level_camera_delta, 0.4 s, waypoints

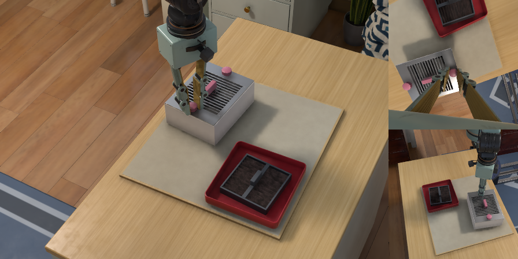R -57 1082 1121, 0 100 0, -86 0 -51, 26. Camera 2001, -3 73 69, 100 5 0

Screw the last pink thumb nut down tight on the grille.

R500499500500578500494
